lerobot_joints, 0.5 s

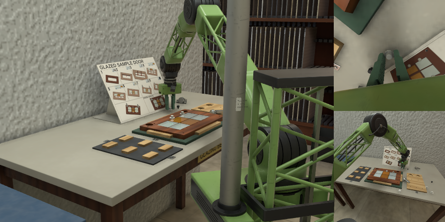R joints -5 51 80 0 49 -5, 998 82 -2, 0 0 -100, -18 98 0, 23. Torso joints 558. Base. Camera -910 575 497, 94 -23 -25, -24 -97 0
{"j1.pos": -5.0, "j2.pos": 50.8, "j3.pos": 80.2, "j4.pos": -0.1, "j5.pos": 49.1, "j6.pos": -5.4, "grip.pos": 22, "t1.pos": 558.0, "forward.pos": 0.0, "left.pos": 0.0, "turn_left.pos": 0.0}

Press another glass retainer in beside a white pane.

{"j1.pos": -5.0, "j2.pos": 50.8, "j3.pos": 80.2, "j4.pos": -0.1, "j5.pos": 49.1, "j6.pos": -5.5, "grip.pos": 0, "t1.pos": 558.0, "forward.pos": 0.2, "left.pos": -0.1, "turn_left.pos": 0.0}
